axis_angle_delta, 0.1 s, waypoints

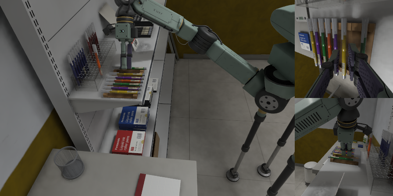R 789 -166 280, 16 50 -85, -26 -81 -53, 17. Base. Camera 786 532 728, -8 -73 -68, -98 17 -7

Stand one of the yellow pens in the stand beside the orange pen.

position: 0.1 0.4 -0.8; rotation: -0.13 -0.99 0.06 0.9
base: 0.0 0.0 0.0
